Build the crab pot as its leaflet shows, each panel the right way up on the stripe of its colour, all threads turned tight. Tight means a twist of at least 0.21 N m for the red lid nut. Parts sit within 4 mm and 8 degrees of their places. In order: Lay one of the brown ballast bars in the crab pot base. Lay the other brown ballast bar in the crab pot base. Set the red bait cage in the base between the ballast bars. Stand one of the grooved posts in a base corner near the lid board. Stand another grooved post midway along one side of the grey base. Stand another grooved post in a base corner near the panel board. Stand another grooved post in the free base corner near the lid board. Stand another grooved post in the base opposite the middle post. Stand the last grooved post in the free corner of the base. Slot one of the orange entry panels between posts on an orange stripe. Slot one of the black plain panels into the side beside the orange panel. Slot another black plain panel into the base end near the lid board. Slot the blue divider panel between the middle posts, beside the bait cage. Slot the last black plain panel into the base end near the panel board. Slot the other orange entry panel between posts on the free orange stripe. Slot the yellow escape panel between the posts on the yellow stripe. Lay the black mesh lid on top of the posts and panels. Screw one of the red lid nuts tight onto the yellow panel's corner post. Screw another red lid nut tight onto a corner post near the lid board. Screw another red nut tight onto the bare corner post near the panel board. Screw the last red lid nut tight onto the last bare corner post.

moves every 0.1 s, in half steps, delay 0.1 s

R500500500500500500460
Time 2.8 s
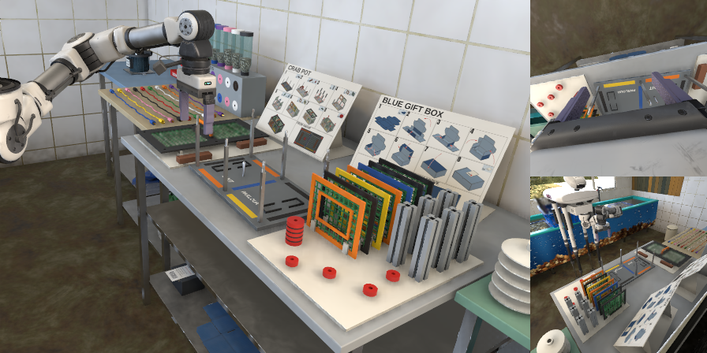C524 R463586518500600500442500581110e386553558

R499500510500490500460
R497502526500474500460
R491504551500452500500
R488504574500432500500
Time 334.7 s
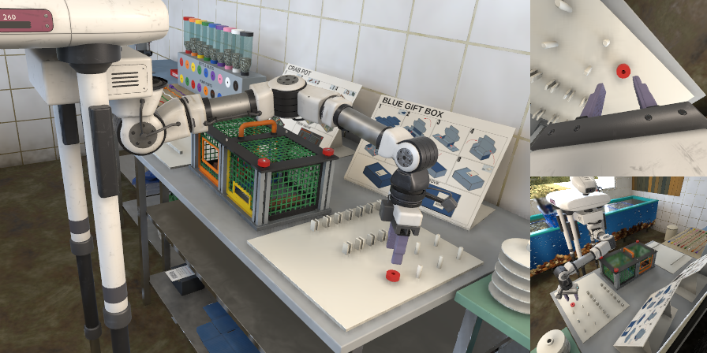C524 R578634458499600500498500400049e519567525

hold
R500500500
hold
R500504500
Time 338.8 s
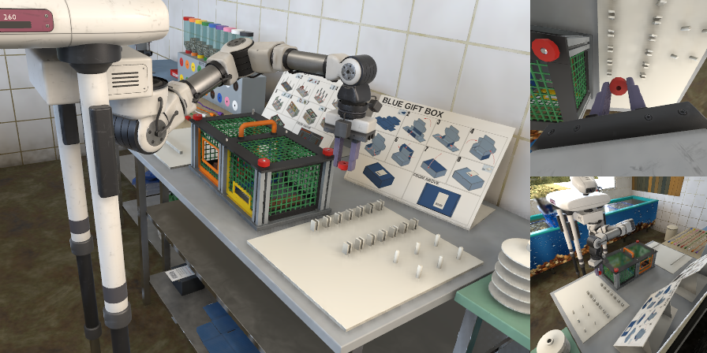C524 R550600514501600500586499450028e480549571

R453476591500450502500
R455476591500452502500e426504538
R455476591500452500500e430522540
R453478591500452502500e427512532
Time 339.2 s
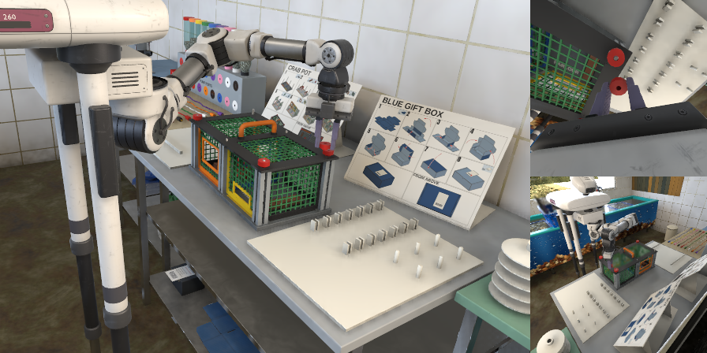C524 R542596531501600500598499479028e463549580

R453476591500450502500e424496522
R453476591500450500500e423486514
R453476591500452500500e423486510
R453476591500452502500e428486506
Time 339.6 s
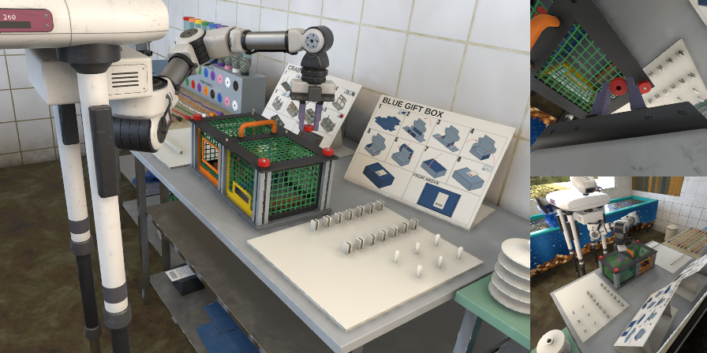C524 R531590553501600499598499520028e447548584

R453476591500452502500e434488501
R453476591500452500500e438488499
R453478591502450500500e441488496
R453476591502450502500
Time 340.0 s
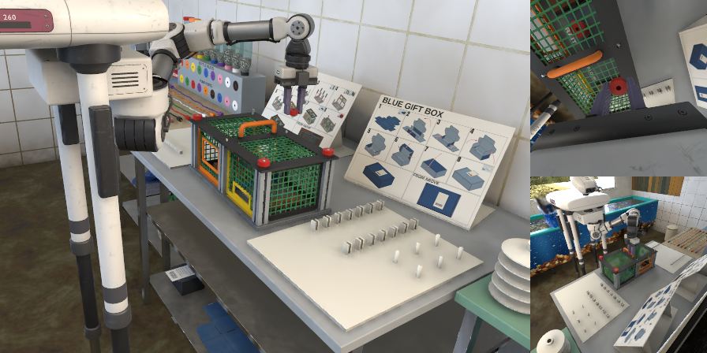C524 R521585572501600499585500553028e433545584

R453476591500452502500
R453476591500452500500
R453478591500452500500
R453476591500452500500
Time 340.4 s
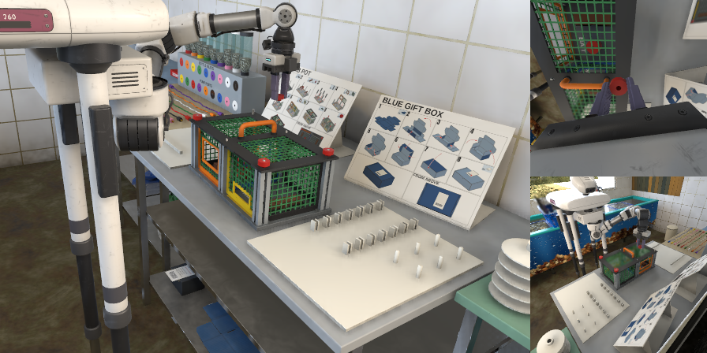C524 R513581589500600499564500577028e424543582

R453476591500450500500
R453480591502450502500
R455488587502452502500
R458502581502456500500e490508503
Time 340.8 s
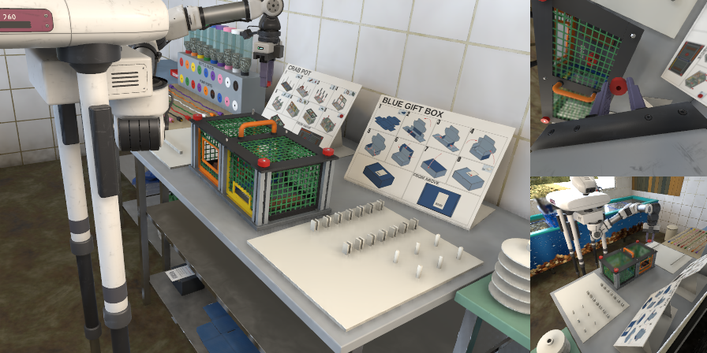C524 R503576609500600499533500594028e420540580

R469532564500466500500e489522509
R479558545500478500500
R488560523500488500500
R495548509
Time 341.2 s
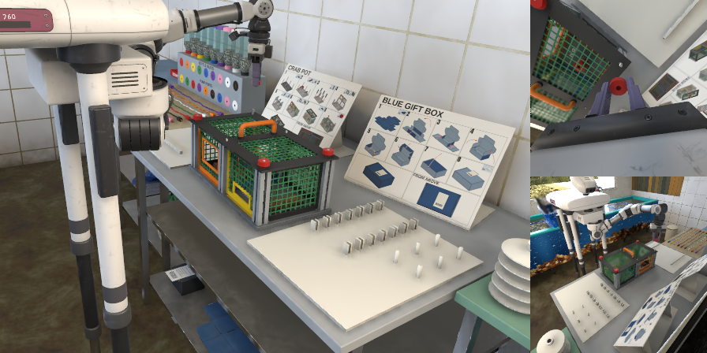C524 R497584621500600499511501599028e418545582

R500526500
hold
hold
hold
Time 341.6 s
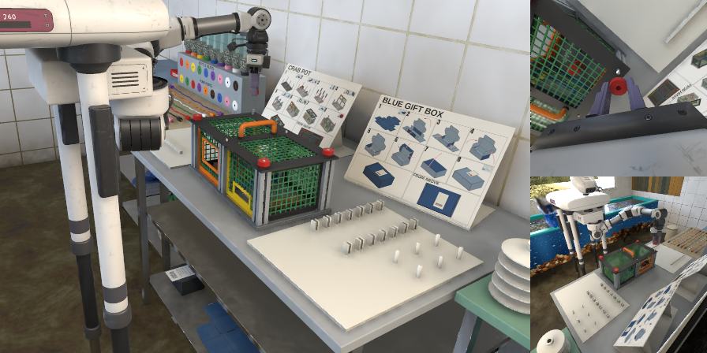C524 R497589621501600499510501599028e417547583

R500516500
R500534500502500502500
R500544500
R500542500
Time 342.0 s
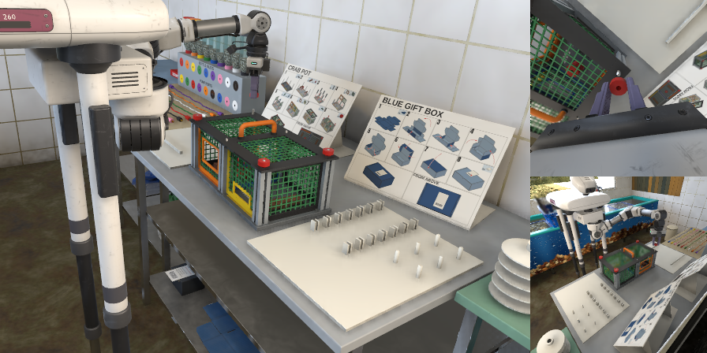C524 R497593621500600500510500599028e416549583

R498536500
R498528500
R500522500
R500520500
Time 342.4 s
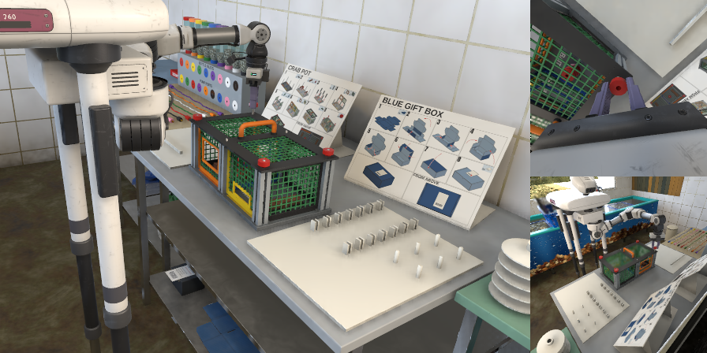C524 R497600621500600500510500599028e415551584

R500518500
R500516500
R500510500
hold
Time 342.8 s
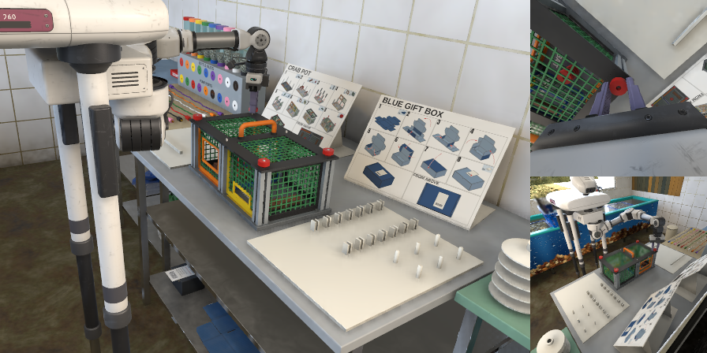C524 R497603621500600500510500599028e415552584

hold
R500506500500488500500
R500504500500478500500
R500502500500472500500
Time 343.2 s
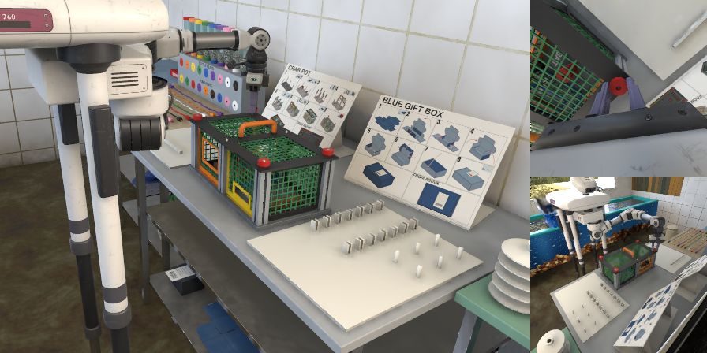C524 R497603621500600500503500600028e415552584

hold
R500502500500532500500
R500502500500588500500
R500502500500618500500
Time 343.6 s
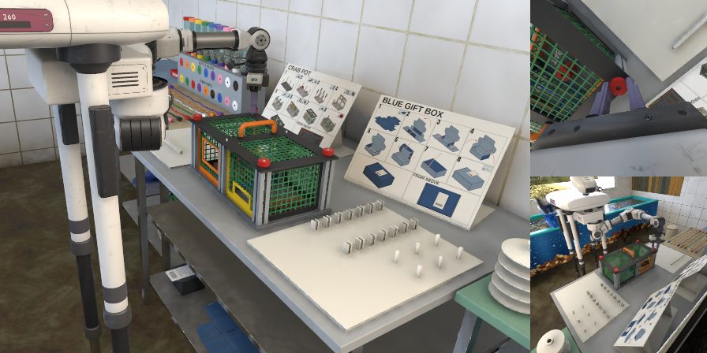C524 R497603621500600500534500594027e415553585

R500502500500624500500e499532510
R500502500500624500500
R500502500500624500500
R500500500500626500500
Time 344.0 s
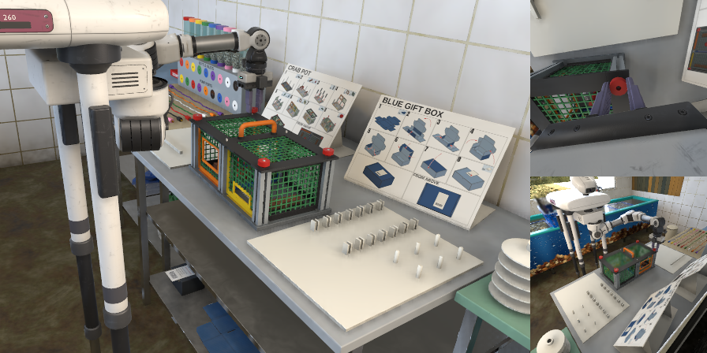C524 R497603621500600500590500543027e414558586

R500500500500626502500
R500500500500624502500
R500500500498624502500
R500500500498624502500e502498500
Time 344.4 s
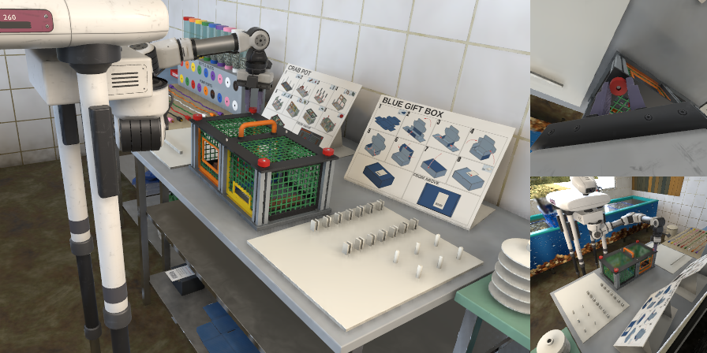C524 R497603621500600500584500446027e415562587

R500500500500624500500
R500500500500624500500
R500500500500624500500
R500500500500624500500e500492498
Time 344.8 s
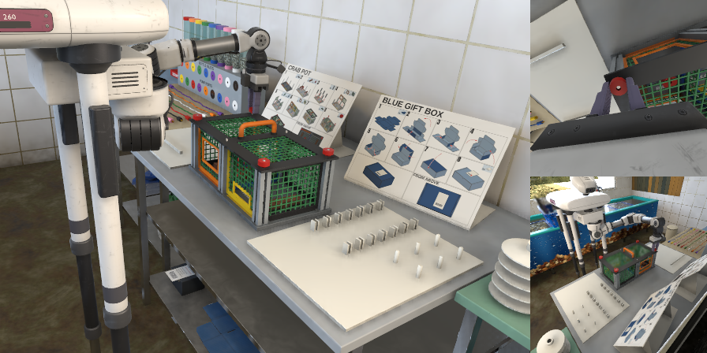C524 R497604621500600501510501400027e415563588

R500500500498624500500e500484496
R500500500498624500500
R500500500498624500500
R500500500498624500500e502496500
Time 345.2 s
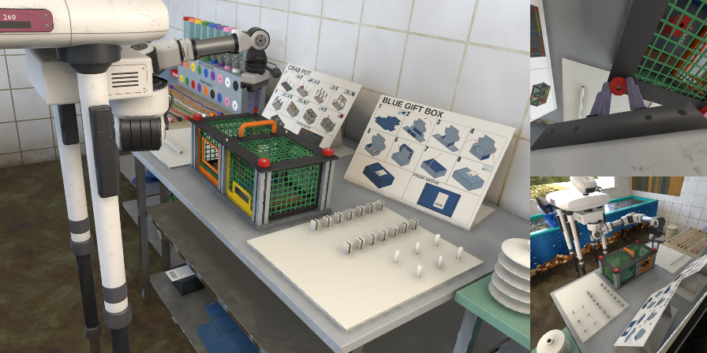C524 R497604621500600500437500423027e415563587

R500500500500624500500
R500500500500624502500e502498500
R500500500500624502500
R500500500500624500500e500492498
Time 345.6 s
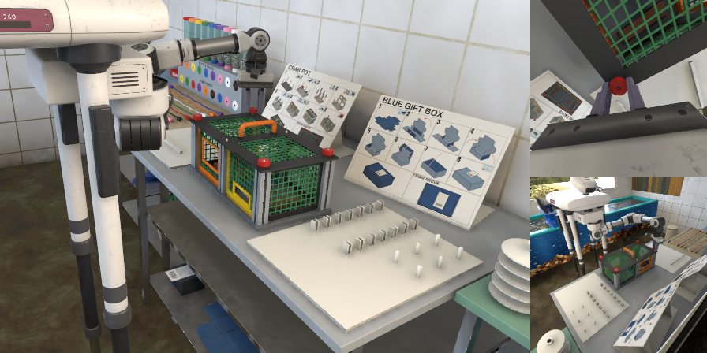C524 R497604621500600500401500513027e415563587

R500500500500624500500e500490498
R500500500500624502500
R500500500500616500510
R500500500500574500508
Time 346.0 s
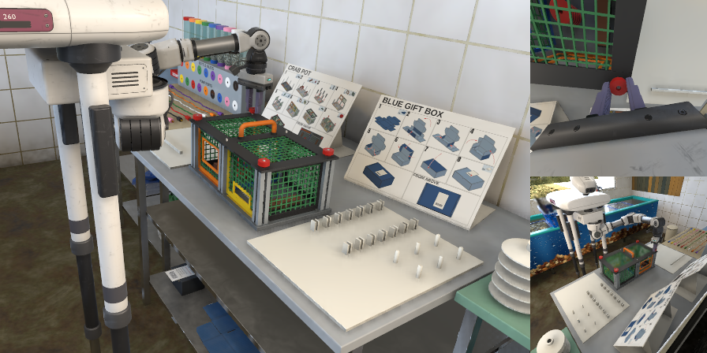C524 R497604621500600500437500578027e415563588

R500500500500528500500
hold
R500500500500492500500
R500500500500450500500
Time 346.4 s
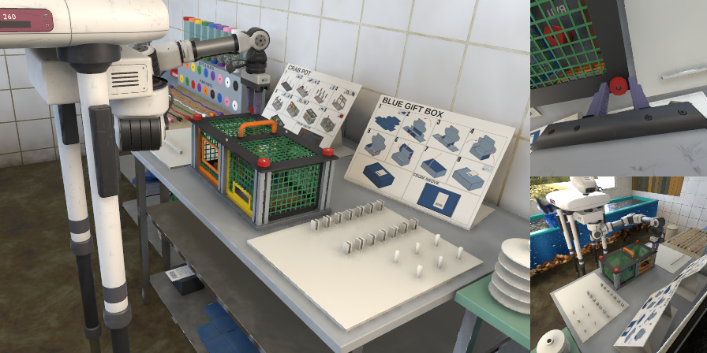C524 R497604621500600500446500584035e415563588

R500500500500404500500
R500500500500382500500
R500498500500378500500
R500500500500376500500
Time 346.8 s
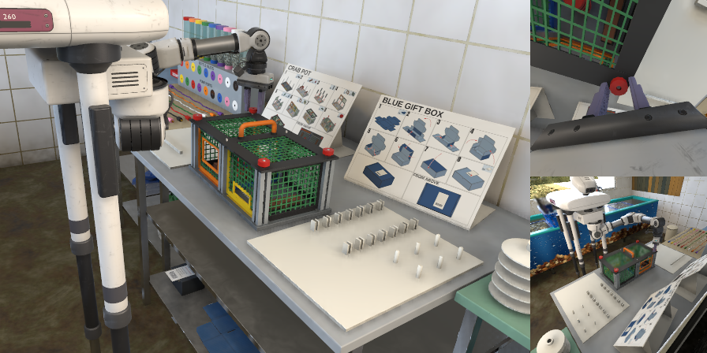C524 R497604621500600500401500512035e415560587

R500500500500376500500
R500500500500376500500e497472490
R500500500502376500500
R500498500502376500500
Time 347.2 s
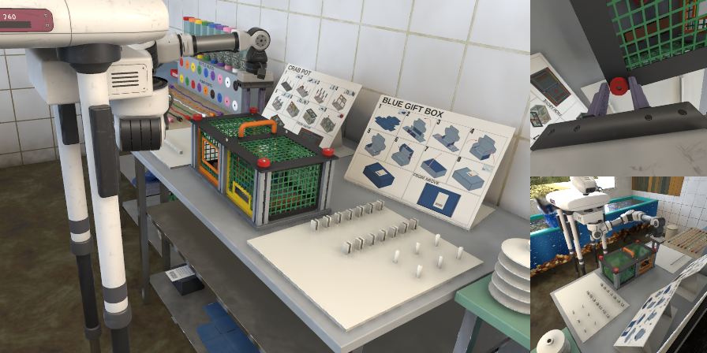C524 R497604621499600501429500429035e415555585

R500500500500376500500
R498500502500376498500
R500500500500376498500e500494498
R500500500500376500500e500500500
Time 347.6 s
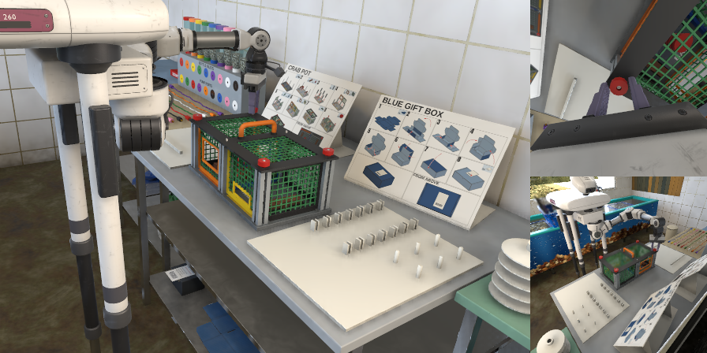C524 R497604621500600500500500400035e415551584

R500500500500376500500e502498500
R500500500502376500500e498502500
R500500500502378500500
R500500500500378500500e500504502
